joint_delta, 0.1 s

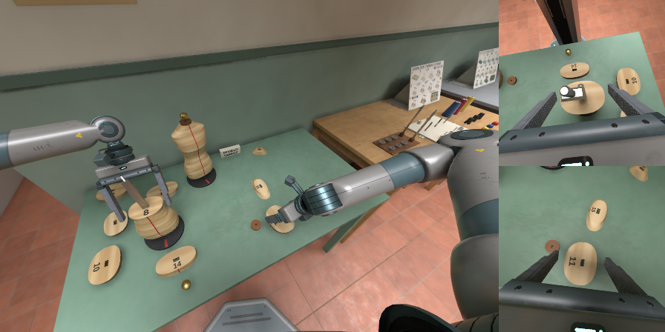R joints 85 48 -118 140 -146 65 79, 468 -161 69, 40 22 -89, 48 -87 0, 114. L joints 93 57 -102 109 -66 90 -110, 455 300 182, -42 -15 -89, -33 94 0, 128. Torso joints 705. Base. Camera 136 -7 672, 70 -6 -71, -9 -100 0

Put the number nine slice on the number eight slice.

L514500509484515521496500 B500500500
